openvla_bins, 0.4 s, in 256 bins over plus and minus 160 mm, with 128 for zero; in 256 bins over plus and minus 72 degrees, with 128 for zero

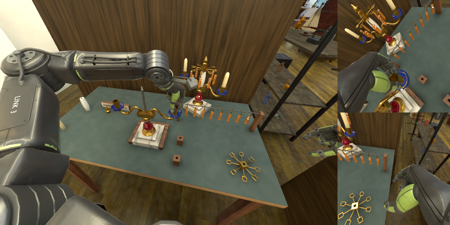R 478 109 432, -45 51 73, 41 -61 68, 34, tips 15 13 124, 16 80 126, 6 43 74, -10 40 66, -21 39 59. L 28 -20 535, -5 78 63, -54 51 -67, 19, tips 14 -29 127, 23 -63 125, 3 -62 124, -10 -40 66, -22 -39 59. Base. Head 24 42. Camera 571, 0 -74 -67

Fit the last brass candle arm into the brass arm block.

128 128 128 128 128 128 90 128 128 128 128 128 128 128 128 128 128 128 128 128 128 128 128 128 128 128 128 128 18 127 155 137 129 117 132 127 116 134 128 128 128 128 128 128 128 128 128 128 128
